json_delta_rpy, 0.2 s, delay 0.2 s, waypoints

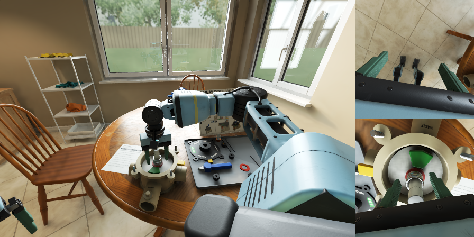R 492 -380 871, 0 0 -100, 60 80 0, 62. L 538 30 928, 0 0 -100, 0 -100 0, 110. Base. Head -56 27. Camera 187 -76 1269, 50 -74 -45, -83 -56 0

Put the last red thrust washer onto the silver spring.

{"right": {"position": {"x": -0.6, "y": -0.5, "z": 44.9}, "rotation": {"roll": -0.4, "pitch": -0.1, "yaw": -0.5}}, "base": {"forward": -0.5, "left": -0.2, "turn_left": 0.0}, "head": {"pan": 0.0, "tilt": -0.1}}
